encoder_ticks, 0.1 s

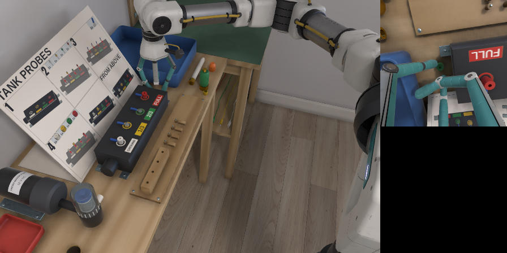R joints 85 48 -78 96 83 -95 -13, 648 -283 33, 0 0 -100, 50 87 0, 43, tips 0 -20 200, -38 -21 153, -17 10 200. Torso joints 264. Base. Camera 204 397 741, 29 -61 -73, -90 -44 1
3017,2599,1165,3140,2989,971,1895,43,0,-20,200,-38,-21,153,-17,10,200,264,0,0,2048

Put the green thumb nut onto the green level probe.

2998,2599,1159,3138,2974,991,1893,43,0,-20,200,-38,-21,151,-18,10,200,264,0,0,2048
